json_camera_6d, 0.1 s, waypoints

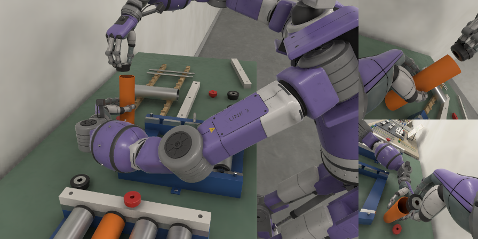R -172 -176 924, -5 93 36, -50 29 -82, 40, tips 15 19 124, 24 73 125, 7 75 125, -10 42 56. L -172 -48 962, 67 -23 70, 74 28 -61, 42, tips 15 -18 124, 21 -75 125, 4 -75 125, -13 -75 121. Base. Camera 1345, 1 -86 -51
{"right": {"position": [-0.172, -0.176, 0.924], "rotation": [0.864, 0.222, -0.452, -0.501, 0.291, -0.815], "gripper": 0.040, "thumb": [0.015, 0.019, 0.124], "index": [0.024, 0.073, 0.125], "middle": [0.007, 0.075, 0.125], "ring": [-0.010, 0.042, 0.056]}, "left": {"position": [-0.172, -0.048, 0.962], "rotation": [0.050, -0.932, -0.359, 0.740, 0.276, -0.614], "gripper": 0.042, "thumb": [0.015, -0.018, 0.124], "index": [0.021, -0.075, 0.125], "middle": [0.004, -0.075, 0.125], "ring": [-0.013, -0.075, 0.121]}, "base": [0.000, 0.000, 0.000]}

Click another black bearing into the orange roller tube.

{"right": {"position": [-0.159, -0.162, 0.923], "rotation": [0.864, 0.231, -0.447, -0.498, 0.270, -0.824], "gripper": 0.025, "thumb": [0.017, 0.039, 0.120], "index": [0.023, 0.063, 0.123], "middle": [0.006, 0.064, 0.123], "ring": [-0.010, 0.042, 0.057]}, "left": {"position": [-0.171, -0.048, 0.962], "rotation": [0.050, -0.932, -0.359, 0.740, 0.276, -0.614], "gripper": 0.027, "thumb": [0.016, -0.042, 0.118], "index": [0.021, -0.061, 0.122], "middle": [0.004, -0.068, 0.123], "ring": [-0.012, -0.072, 0.121]}, "base": [0.000, 0.000, 0.000]}
